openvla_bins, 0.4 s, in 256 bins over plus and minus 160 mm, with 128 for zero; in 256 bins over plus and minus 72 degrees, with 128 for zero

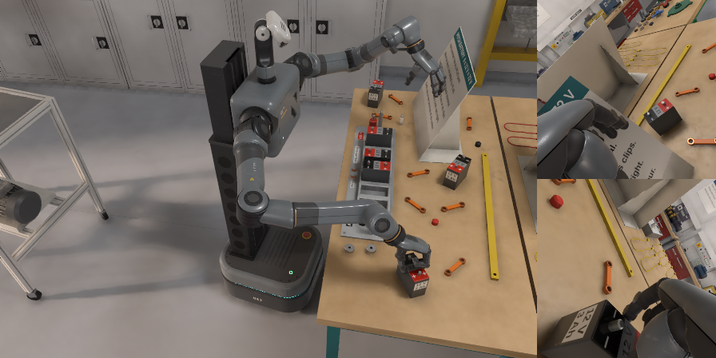R 435 265 1346, 15 90 40, 99 -17 0, 26, tips 16 17 124, 26 74 125, 6 43 72, -13 40 64. L 565 -336 1659, 6 72 69, -75 -42 51, 96, tips 17 13 122, 29 -106 123, 6 -107 125, -18 -107 121. Base. Camera 1229, -7 -73 -68

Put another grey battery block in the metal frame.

121 84 114 127 121 122 28 128 131 127 128 125 127 128 128 125 128 128 125 128 128 128 128 128 128 255 128 128 128 128 128 128 128 128 128 128 128 128 128 128 128
